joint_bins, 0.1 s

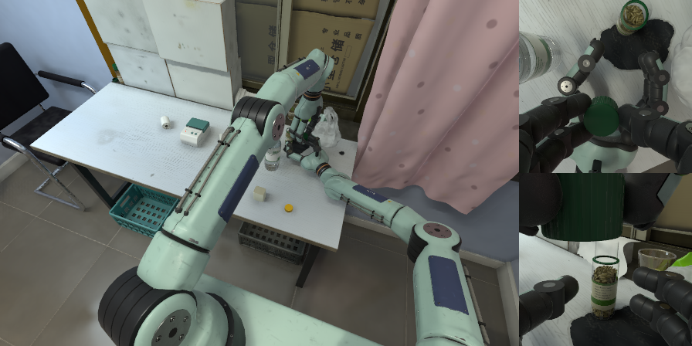R joints 20 103 52 63 92 24 -113, 841 156 67, 68 73 -7, 73 -68 0, 52, tips 0 -38 176, 15 36 178, -15 36 178. L joints -12 74 -12 33 -36 91 138, 796 124 154, 0 0 -100, 90 -44 0, 22, tips 0 22 175, 15 -23 177, -15 -23 177. Torso joints 523. Camera 40 27 853, 58 22 -78, 35 -94 0

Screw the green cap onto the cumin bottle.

128 128 128 128 128 128 128 88 128 128 128 128 128 128 128 128 128 129 135 126 114 125 138 123 13 128 128 128 128 128 128 128 128 128 128
